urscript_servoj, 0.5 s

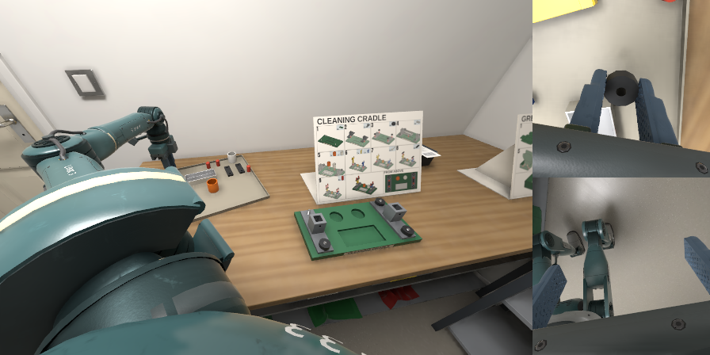R joints -4 125 31 112 132 -98 35, 329 -319 322, 0 0 -100, 0 -100 0, 110. L joints 100 106 -100 60 -92 88 -82, 180 762 59, 0 1 -100, 60 80 0, 28. Torso joints 319. Base. Head 49 37. Camera 86 66 461, 52 61 -60, 76 -65 0
servoj([-0.0680, 2.1757, 0.5429, 1.9478, 2.3017, -1.7027, 0.6191]) # right
rq_move(0) # right
servoj([1.7431, 1.8499, -1.7520, 1.0502, -1.6110, 1.5314, -1.4394]) # left
rq_move(190) # left
set_torso([0.319])
set_base([0.000, 0.000, 0.0000])
set_head([0.8622, 0.6484])

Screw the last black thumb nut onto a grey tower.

servoj([-0.0688, 2.1695, 0.5385, 1.9576, 2.2954, -1.6955, 0.6227]) # right
servoj([1.8223, 1.9213, -1.7634, 1.6119, -1.6539, 1.6173, -0.3220]) # left
rq_move(203) # left
set_torso([0.323])
